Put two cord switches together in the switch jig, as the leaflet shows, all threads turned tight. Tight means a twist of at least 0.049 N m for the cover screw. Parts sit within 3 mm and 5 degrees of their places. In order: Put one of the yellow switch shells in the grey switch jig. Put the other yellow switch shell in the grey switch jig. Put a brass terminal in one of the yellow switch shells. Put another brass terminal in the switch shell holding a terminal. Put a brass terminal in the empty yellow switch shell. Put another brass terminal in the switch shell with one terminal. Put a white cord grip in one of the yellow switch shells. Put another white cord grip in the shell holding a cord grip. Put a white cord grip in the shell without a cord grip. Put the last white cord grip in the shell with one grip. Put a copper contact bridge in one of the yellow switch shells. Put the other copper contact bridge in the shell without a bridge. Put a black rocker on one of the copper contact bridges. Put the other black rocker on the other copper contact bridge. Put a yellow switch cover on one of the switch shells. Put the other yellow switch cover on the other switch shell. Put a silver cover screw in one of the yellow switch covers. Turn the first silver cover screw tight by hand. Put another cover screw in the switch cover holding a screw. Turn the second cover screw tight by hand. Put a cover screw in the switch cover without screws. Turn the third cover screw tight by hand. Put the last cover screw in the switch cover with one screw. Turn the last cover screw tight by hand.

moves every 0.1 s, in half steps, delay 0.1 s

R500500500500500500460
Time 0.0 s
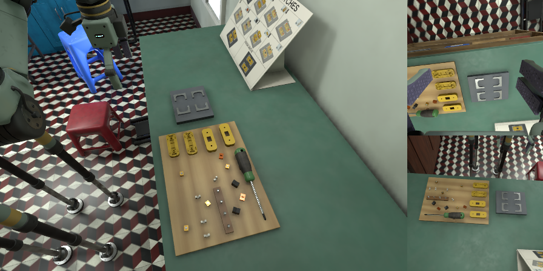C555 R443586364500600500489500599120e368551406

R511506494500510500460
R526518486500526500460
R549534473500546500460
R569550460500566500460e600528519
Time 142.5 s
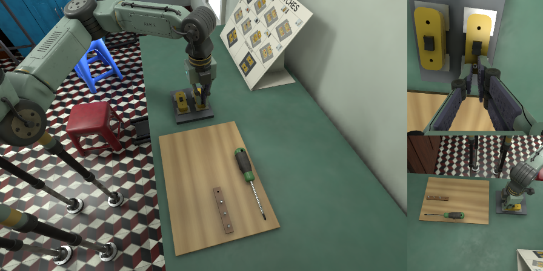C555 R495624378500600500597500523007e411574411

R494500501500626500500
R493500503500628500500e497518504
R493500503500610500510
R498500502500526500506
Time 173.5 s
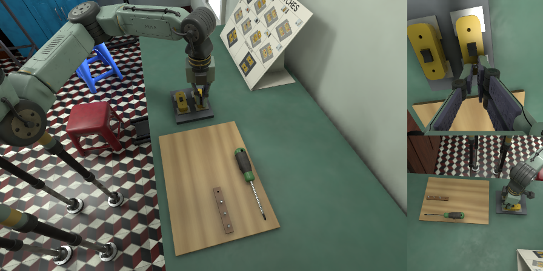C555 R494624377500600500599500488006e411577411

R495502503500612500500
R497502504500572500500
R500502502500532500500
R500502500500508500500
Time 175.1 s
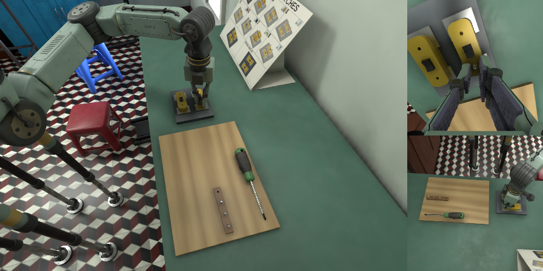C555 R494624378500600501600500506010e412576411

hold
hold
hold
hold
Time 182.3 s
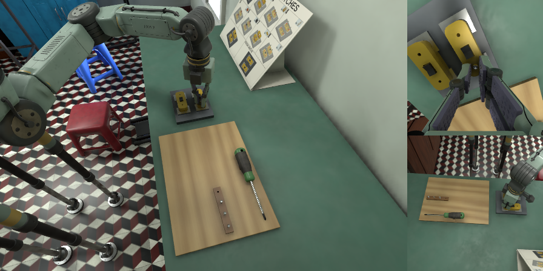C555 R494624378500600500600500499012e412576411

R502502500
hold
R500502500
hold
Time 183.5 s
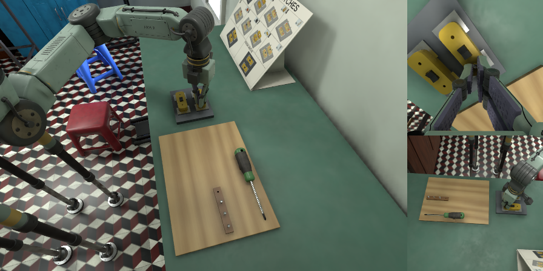C555 R493624378500600500582500442006e411580412

hold
R500502500
hold
R500502500500502500510
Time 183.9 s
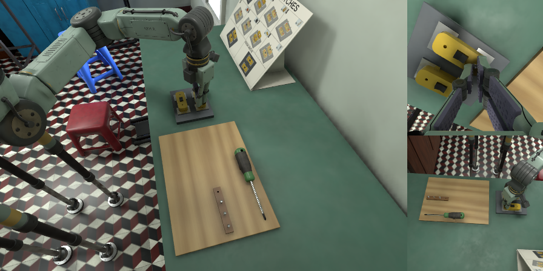C555 R493624378500600500574500432006e411580412

R500500500500502500506
hold
hold
hold
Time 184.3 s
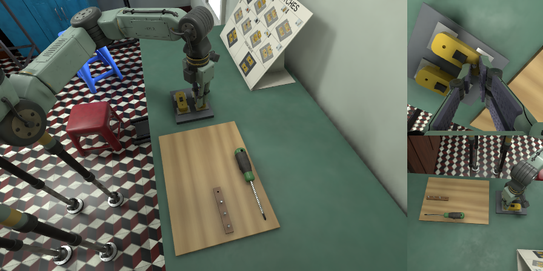C555 R493624378500600500573500432012e411580412

hold
R500488500
R500476498500498500500e503478496
R503470482500488500500e507456491
R506476460500474500503e512442486
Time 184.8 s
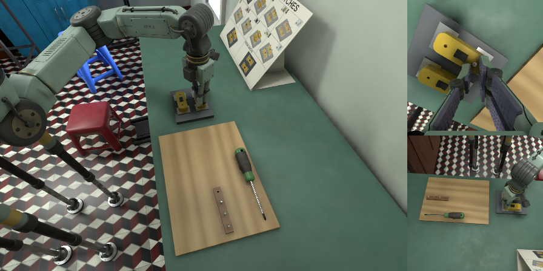C555 R493621377500600500574500432012e411576411

R511482427500452500500e527448480
R515488401500434500500e547460473
R518492379500420500500e562464465
R521496372500414500500e569462456
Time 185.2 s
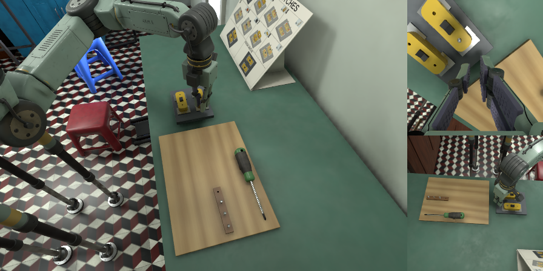C555 R496618362500600500593500463015e420566406

R522498366500410500500e575462447
R521500364500408500500e576462439
R521500364498408500500e579476435
R520500368498410500500e581496433
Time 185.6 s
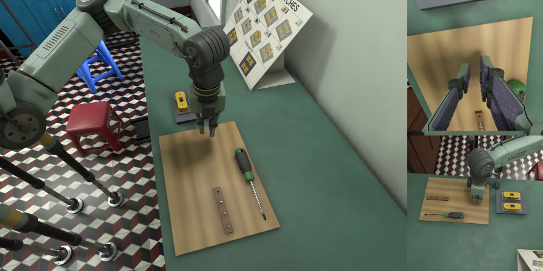C555 R500618334500600501597500525015e436559393

R523502364498408498500e582500425
R522504370500410498500e581512421
R519510375500416500500
R516520395498428500500
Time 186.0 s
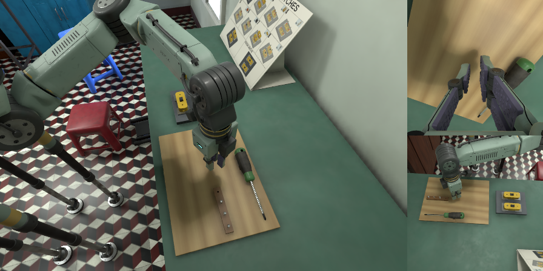C555 R505618307500600501563499578015e453561377

R511528427498448498500
R507530455498468498500
R503524480498484500500
R503514496
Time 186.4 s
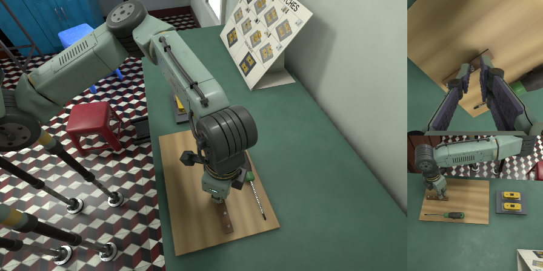C555 R507623293500600500535500594015e458562369

R500506502
R500502502
hold
hold
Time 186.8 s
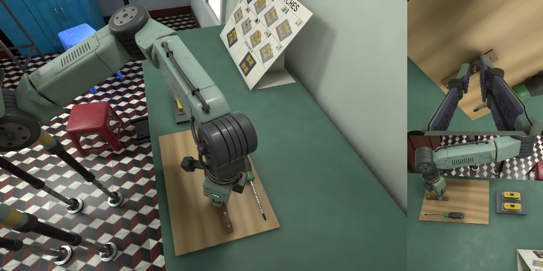C555 R507625293500600500534500594015e458563369

R500502500
R500506500
R500510500
R500512500
R500510500
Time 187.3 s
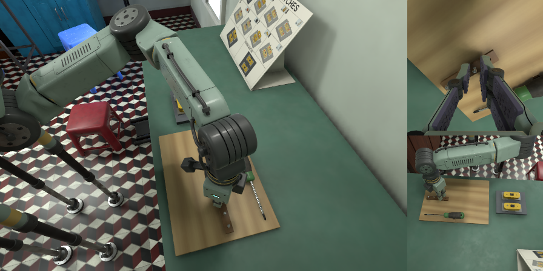C555 R507626293500600500534500594015e459563370

R500508500
hold
R500502500
R500500500500500500485
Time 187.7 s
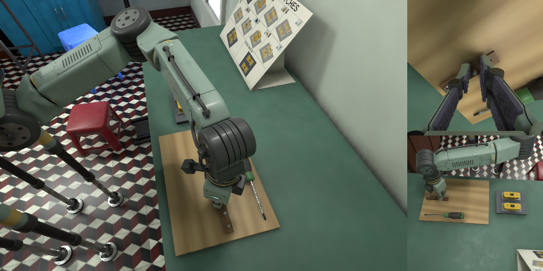C555 R507627293500600500534500594015e459564370

hold
hold
hold
hold
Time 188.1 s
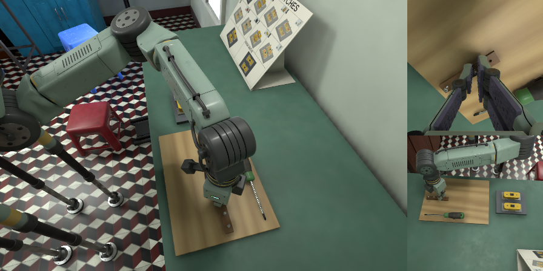C555 R507627293500600500534500594006e459564370

hold
hold
hold
hold
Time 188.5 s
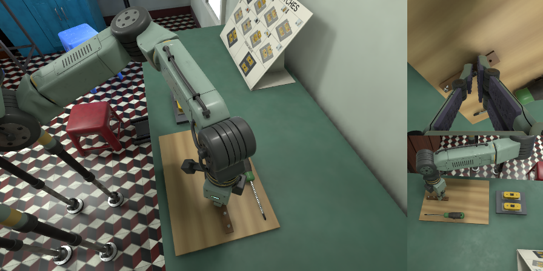C555 R507627293500600500534500594006e459564370

hold
R500488500e496486497
R500472500
R498456510
R494452525
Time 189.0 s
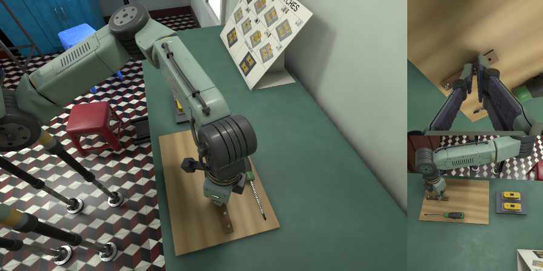C555 R507624293500600500534500594006e458561370

R488452563
R483460599e445482567
R481474625e429488582
R478488630e425498582
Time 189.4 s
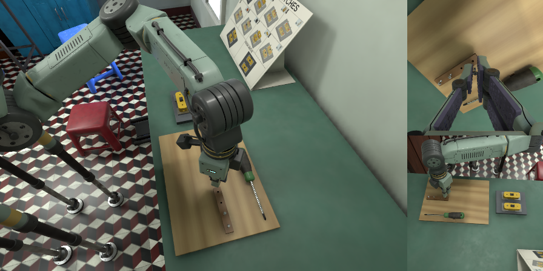C555 R504615307501600500534500594006e447558382

R477496636e421506579
R478500632e420508571
R478500634e419512565
R478500632e421514557
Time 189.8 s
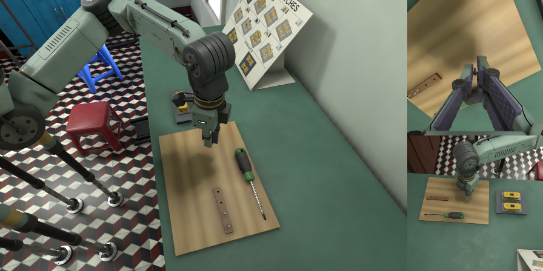C555 R500614335500600499534501594006e430560397

R478500634e419518552
R477500636e423514543
R478502634e426514537
R478504632e433516530
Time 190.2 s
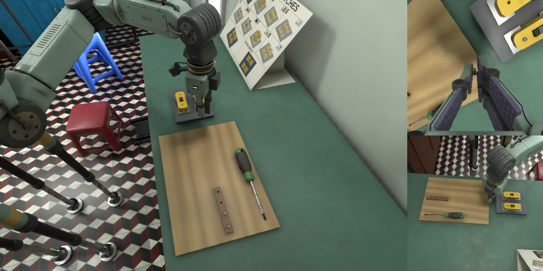C555 R495614362500600499534501594006e414563407

R479508626e440518525
R480512616e449516518
R486518589
R491524557
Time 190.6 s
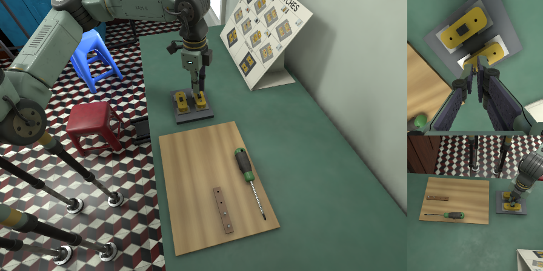C555 R490616387500600499534501594006e403567411

R496520524
R499512508
hold
hold
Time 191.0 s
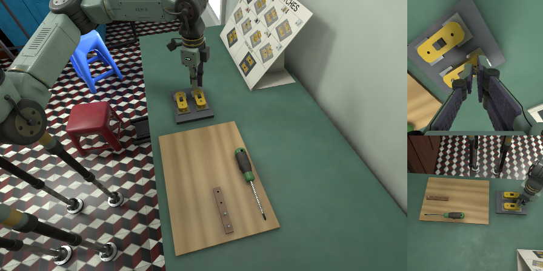C555 R490619392500600500534500594006e402569412

hold
R500502500
R500504500
hold
R500504500498500502500
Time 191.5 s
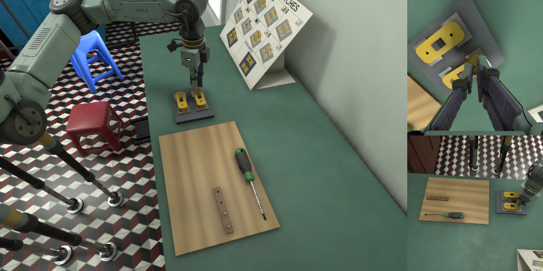C555 R490620392500600500534500594006e402569412

R500506500
R500508500
R500506498
hold
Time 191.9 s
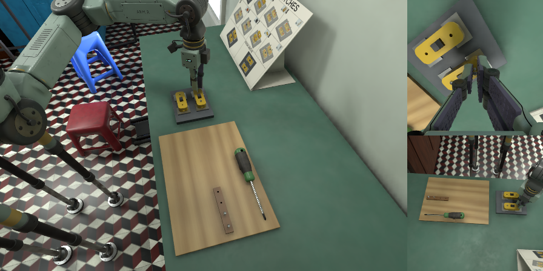C555 R490621392499600499534501594006e402570412

R500500500
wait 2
R500504500
R500508500
R500510500
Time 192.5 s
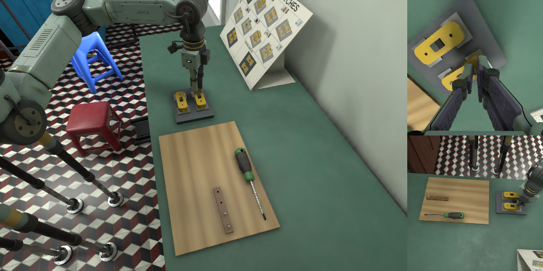C555 R490622392499600499534501594006e402570412

R500508500
R500508500
R500508500500508500500
R502506502500544500500e500508502
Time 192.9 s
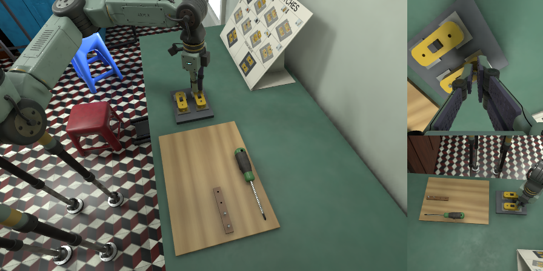C555 R490623392499600499536501593006e402571413

R501502504500586498500
R503502505500610498500e504516503
R506502503498614500500
R506502503500616500500e512516500
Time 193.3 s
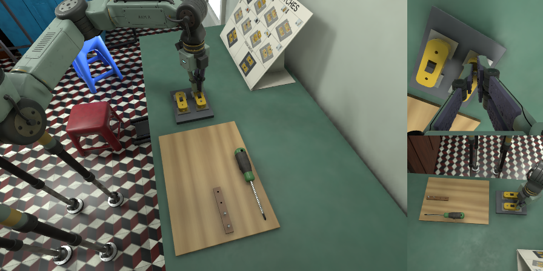C555 R490624393500600499586501551006e403575413

R506502501500600500510
R500502500500520500506e500500500
R496500497500434500500
R494500497500386500500e492480499
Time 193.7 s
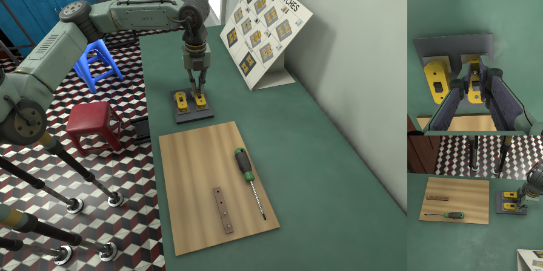C555 R491624393499600499594501533012e404576413

R495502495500374500500
R495502495502376502500e492476497
R497502495500392502488
R500500498500470500500e500492498
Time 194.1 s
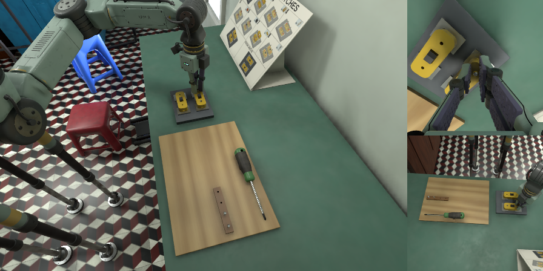C555 R490624392499600499538501593009e402571413

R501500504500562500500
R503500505500614500500e506518503
R505500505498626500500
R506500503498626498500e508518501
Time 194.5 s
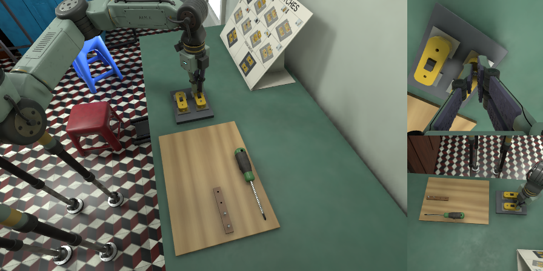C555 R490624393499600499583501556006e403575413

R506502503498612498510
R502500500500528500506e500500500
R496500497502438500500
R494500497502384500500e492480499
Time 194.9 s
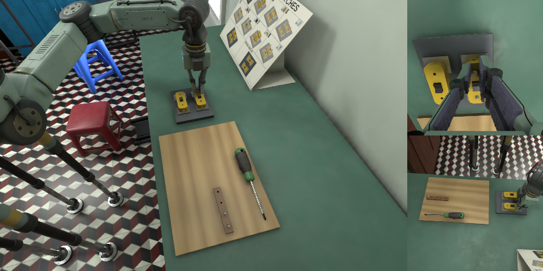C555 R491624393499600499594501534012e404576413

R494500497500376500500
R495500495500374502500e492476497
R497500495500390502488
R498500498500472500500
